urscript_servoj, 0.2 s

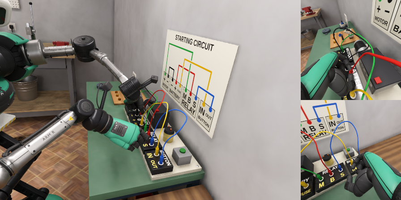R joints 72 43 -68 112 31 -64 111, 593 -41 101, 30 61 -74, 90 -44 0, 8, tips 18 30 106, 18 64 108, 6 43 74, -10 40 66, -21 39 60. L joints 110 20 -112 76 -107 104 -10, 613 188 76, 41 13 -90, 33 -95 1, 0, tips 16 -35 106, 20 -56 109, 7 -45 63, -10 -42 56, -22 -42 51. Torso joints 216. Base. Camera 587 -563 482, 7 91 -41, 100 -3 9
servoj([1.2587, 0.7578, -1.1817, 1.9619, 0.5431, -1.1219, 1.9400]) # right
rq_move(232) # right
set_thumb([0.018, 0.030, 0.106]) # right
set_index([0.018, 0.064, 0.108]) # right
set_middle([0.006, 0.043, 0.074]) # right
set_ring([-0.010, 0.040, 0.066]) # right
set_little([-0.021, 0.039, 0.060]) # right
servoj([1.9209, 0.3418, -1.9591, 1.3215, -1.8698, 1.8211, -0.1740]) # left
rq_move(254) # left
set_thumb([0.016, -0.035, 0.106]) # left
set_index([0.020, -0.056, 0.109]) # left
set_middle([0.007, -0.045, 0.063]) # left
set_ring([-0.010, -0.042, 0.056]) # left
set_little([-0.022, -0.042, 0.051]) # left
set_torso([0.216])
set_base([0.000, 0.000, 0.0000])

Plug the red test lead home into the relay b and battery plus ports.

servoj([1.2588, 0.7569, -1.1822, 1.9615, 0.5422, -1.1232, 1.9404]) # right
set_index([0.017, 0.064, 0.108]) # right
set_middle([0.006, 0.044, 0.074]) # right
servoj([1.9674, 0.3856, -2.0233, 1.5230, -1.9772, 1.7802, -0.0092]) # left
set_thumb([0.019, -0.048, 0.099]) # left
set_index([0.022, -0.041, 0.099]) # left
set_middle([0.007, -0.044, 0.064]) # left
set_ring([-0.010, -0.044, 0.055]) # left
set_little([-0.021, -0.042, 0.051]) # left
set_base([0.000, 0.000, 0.0001])
